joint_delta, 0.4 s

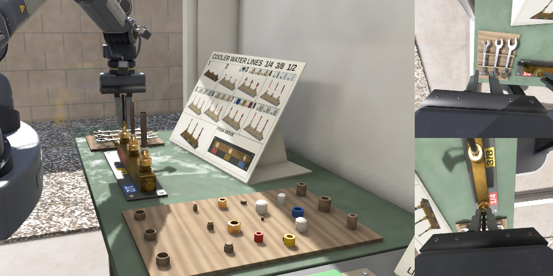R joints -58 77 -6 56 -6 63 152, 381 276 884, 0 0 -100, -100 5 0, 12. L joints 27 24 -10 89 -14 56 -29, 409 492 950, 0 0 -100, 0 -100 0, 24. Torso joints 529. Base. Camera 195 -843 1131, 34 91 -26, 94 -35 1

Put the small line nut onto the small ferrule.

R500501500499499500497511 L500500500501500500500500 B500500500
